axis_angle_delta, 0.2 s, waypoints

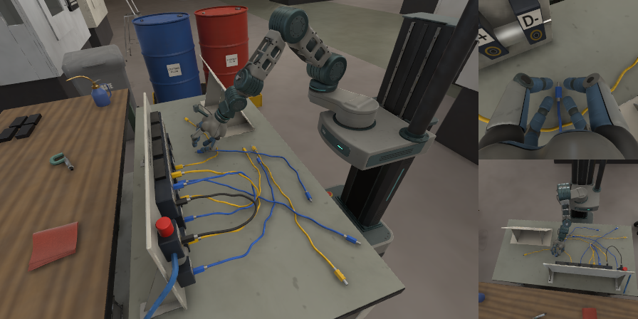R 657 -168 53, 57 -25 -78, -79 -43 -44, 34, tips 0 -27 158, 27 0 158, 0 26 157, -27 0 157. Base. Camera 693 653 632, -18 -74 -65, -96 28 -6

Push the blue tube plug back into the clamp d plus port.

position: 0.6 -0.2 -2.4; rotation: -0.23 -0.13 -0.96 1.2; gripper: 3.4; thumb: 0.0 0.0 0.0; index: 0.1 0.0 -0.1; middle: 0.0 0.0 0.0; ring: 0.0 0.0 0.0
base: 0.0 0.0 0.0
